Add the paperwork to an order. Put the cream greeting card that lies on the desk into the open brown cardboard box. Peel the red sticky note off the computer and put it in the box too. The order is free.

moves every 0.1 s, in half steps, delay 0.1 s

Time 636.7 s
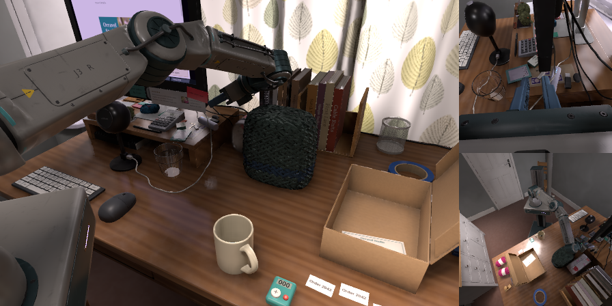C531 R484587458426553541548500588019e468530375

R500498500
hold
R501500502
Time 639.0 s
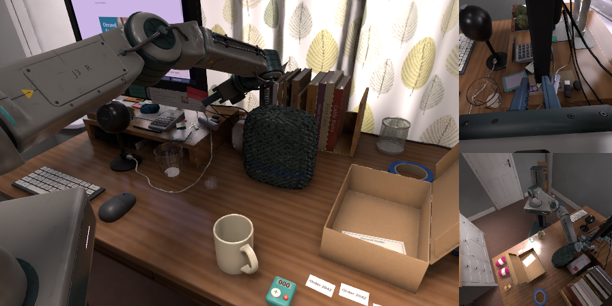C531 R479587462426553541548500588019e466530376

hold
R499498498
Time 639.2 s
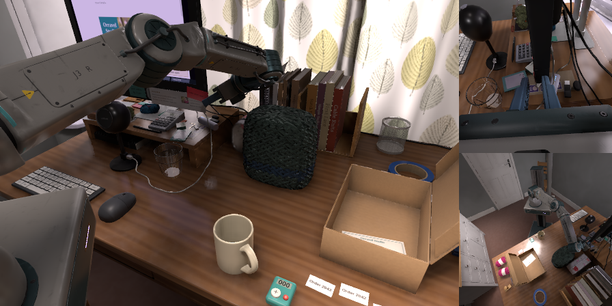C531 R479587462426553541548500588019e466531376

hold
hold
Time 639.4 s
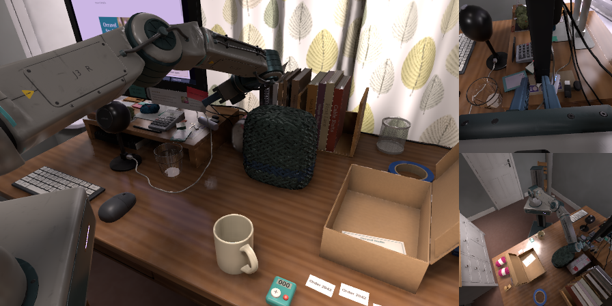C531 R479587462426553541548500588019e466530376

hold
R502500499500502500481
hold
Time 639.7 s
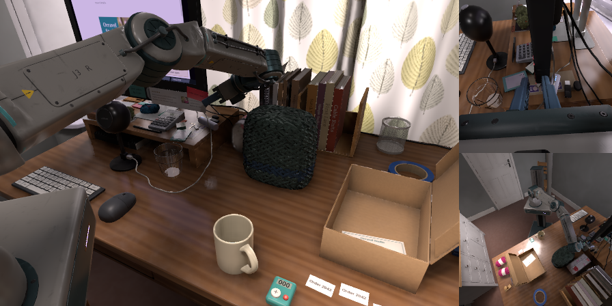C531 R479587462426553541548500587008e466530376

hold
hold
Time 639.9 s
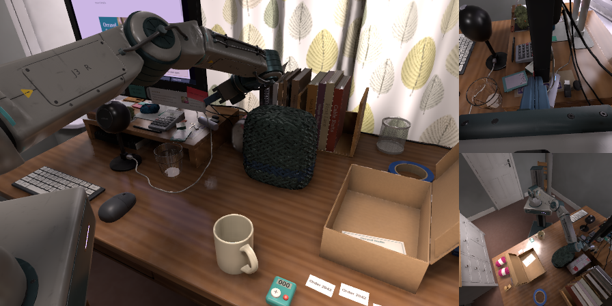C531 R479587462426553541549500587000e465530376

R499498498
R497498493500504500500
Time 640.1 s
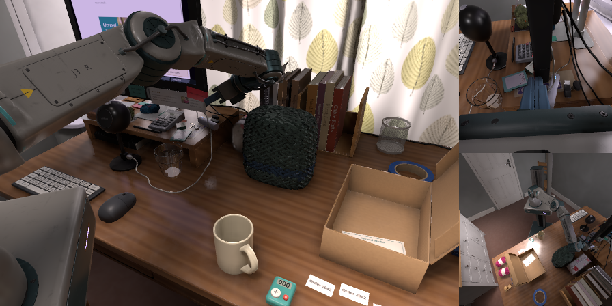C531 R479587462426553541549500587000e465530376

R492498486500508500500
R487498477500518500500
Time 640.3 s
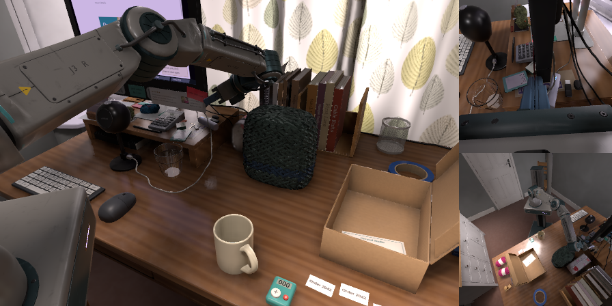C531 R479587460427553543551500586000e463526377

R482498470497528499500
R477496464497534499500
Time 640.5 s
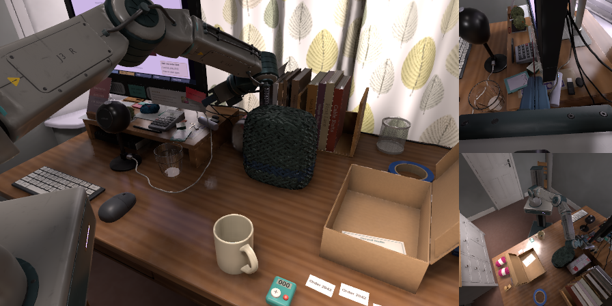C531 R477587457432554550560500580000e456517377

R478492455497536497500e429412493
R487488445497536497500e434416485
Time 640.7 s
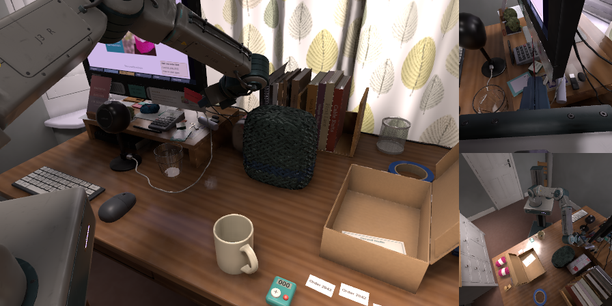C531 R475586453440554559570500571000e449507377

R495480438497536497500e446420478
R503476437497536499500e457426472
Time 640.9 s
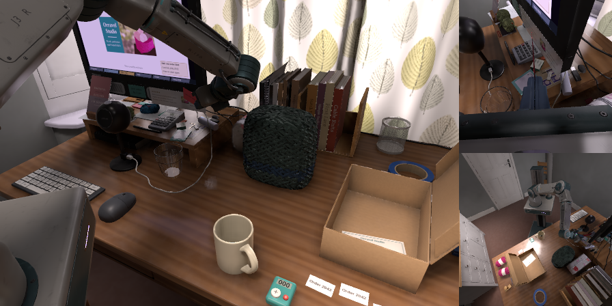C531 R474584446449556566579500561000e443498374

R509474445497532499500e466438472
R507484467497518499500
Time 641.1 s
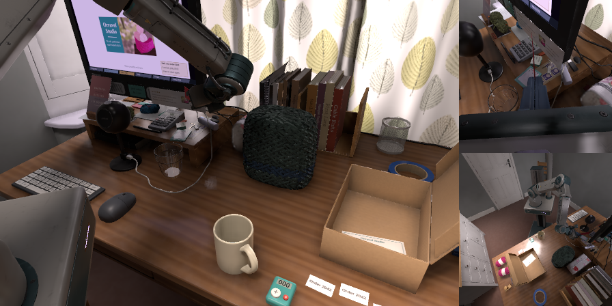C531 R475581440458556571586500551000e439491371

hold
R500500500498500501500
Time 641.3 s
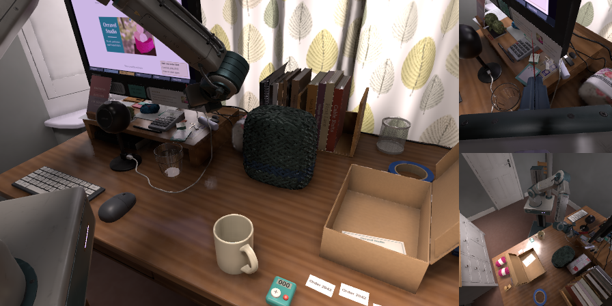C531 R476581439460557572588500548000e438490370

hold
hold
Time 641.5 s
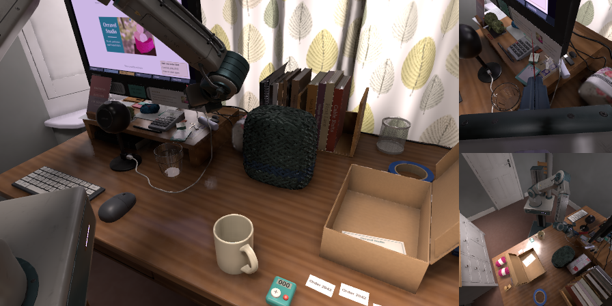C531 R475580439460557572588500548000e438489370

R516498485499500496500
R533494468496502491500
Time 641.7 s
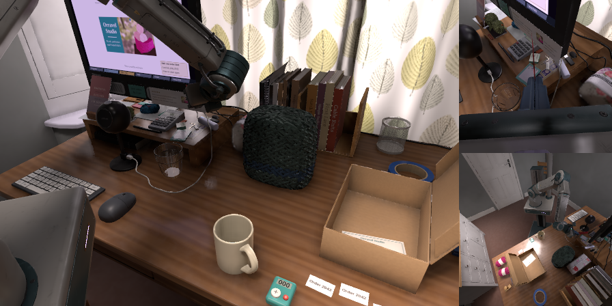C531 R476580438461558572587500548000e438489370

R553488448494502483500
R565486434492504479500e505482485
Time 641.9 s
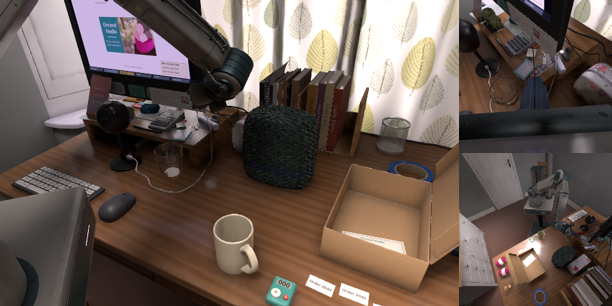C531 R482579433465561571588495548000e439487368

R573484429491504478500e505482485
R575484426490504478500e509482486
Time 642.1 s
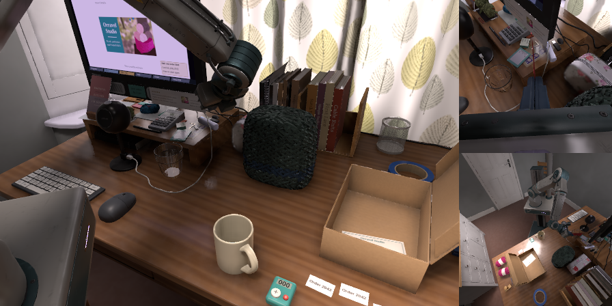C531 R490578425471566569588490546000e440485367

R578482425491504478500e513482484
R580484424491504476500e514488486
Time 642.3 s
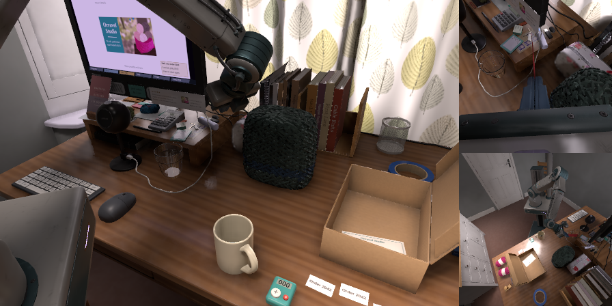C531 R498575417478570567588484545000e441483365

R583490425489504476500e517494489
R586494428489504476500e523500493
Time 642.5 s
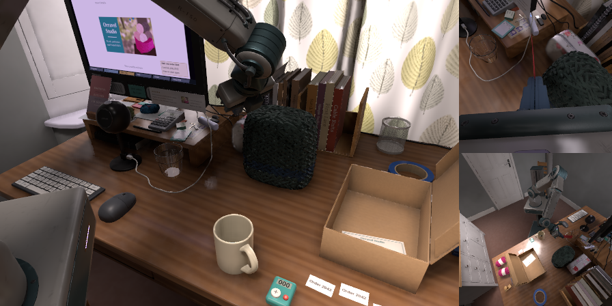C531 R507574409486575565586478545000e443482364

R590500433491504476500e527506498
R592504439490504474500e531514503
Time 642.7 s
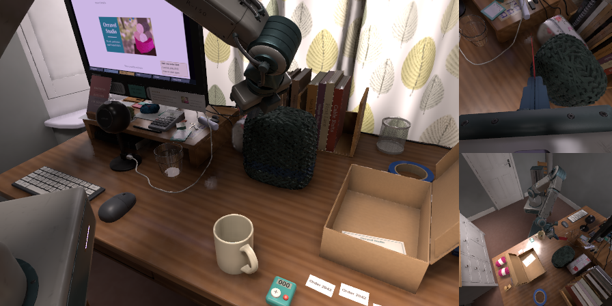C531 R517574402493578562585471545000e446483363

R594510443490504474500e536520505
R597516446491504476500e541528506
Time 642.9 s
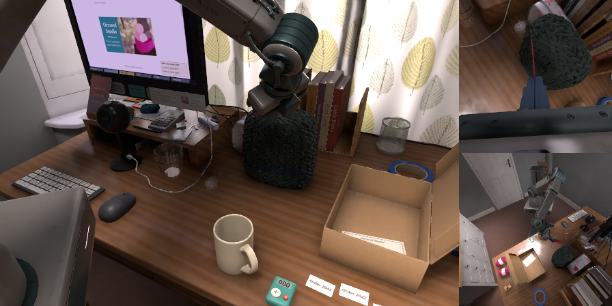C531 R527575396502580559582465545000e450485364

R599522451491506476500e545534506
R601526455491506476500e546538508
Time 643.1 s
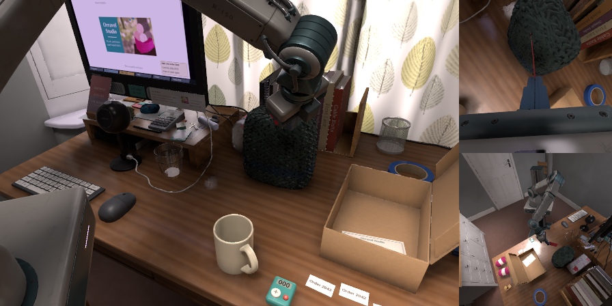C531 R538577390510582557580459545000e455488365

R600528459491504476500e548544507
R599532462491504476500e550550507
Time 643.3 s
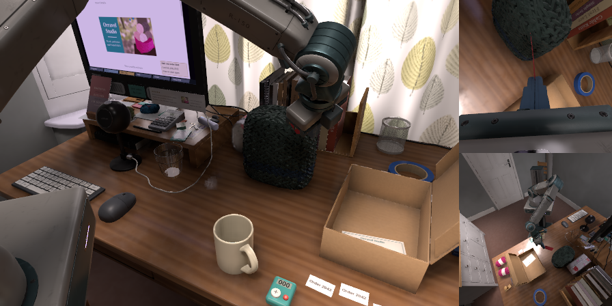C531 R549580386518583553577454545000e460493365

R599534462491504476500e549552505
R597538463491504476500
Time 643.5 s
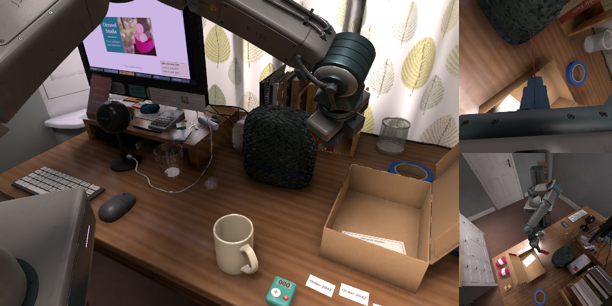C531 R559584382526582550573449546000e466499366

R592548467491506476500
R585558470492506473500
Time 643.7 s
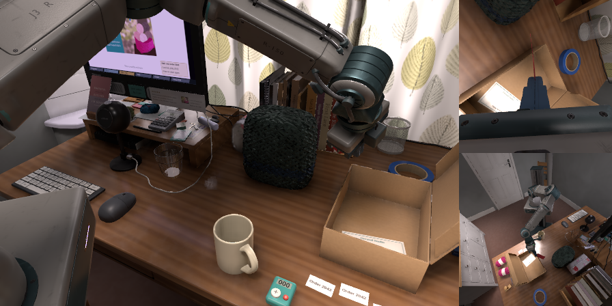C531 R569589378534582547569445546000e471505365

R572566475493504475500e534568506
R558566478492504479500e528568506
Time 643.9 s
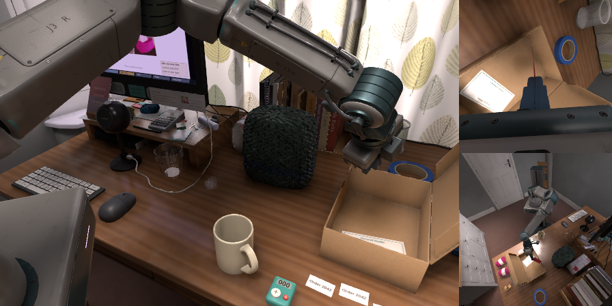C531 R577596375542579544565440547000e476512366

R541556484494504483500e517556506
R524540491495502487500e508538505
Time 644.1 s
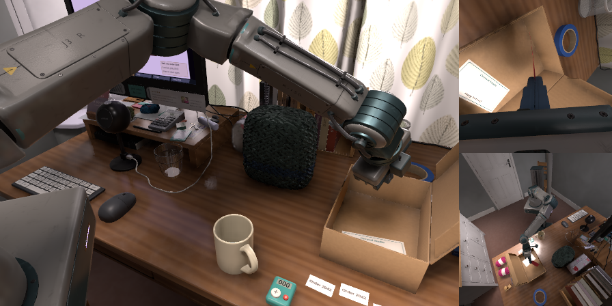C531 R582602373547578541561437548000e478518366

R512520498e503520503
hold
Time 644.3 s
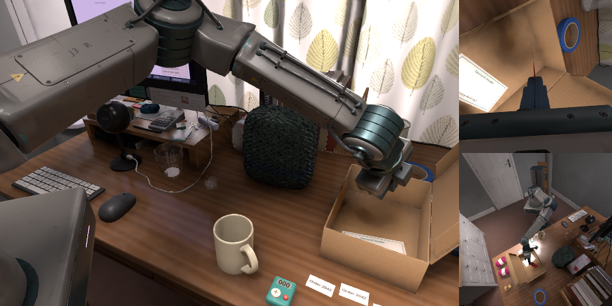C531 R584605373550577540560436549000e479520366

hold
hold
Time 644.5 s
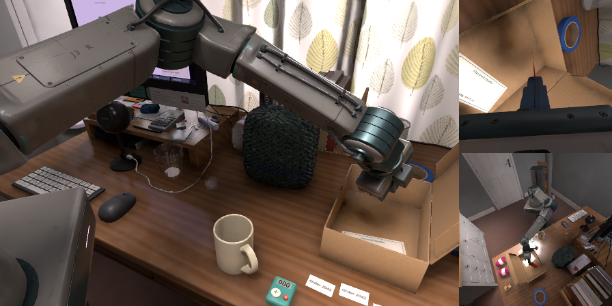C531 R584605373550577540560436549000e479521366

R498522501
R497546499
R499562498502500499500e508544503
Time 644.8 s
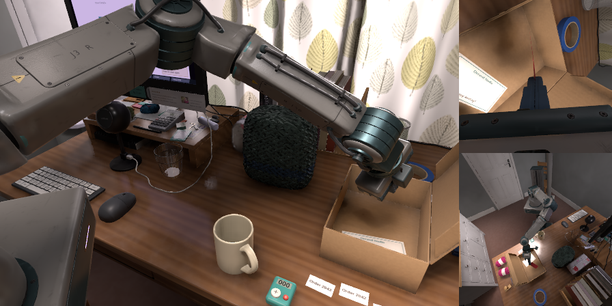C531 R584608373550577540560436549000e479523367

R498564501
R498556501
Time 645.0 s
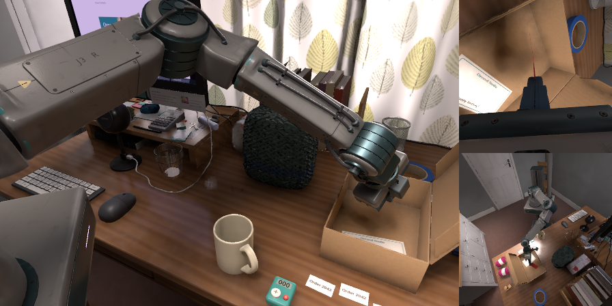C531 R584615373550577541560436548000e480529367

R499542498
R495526498496500506500
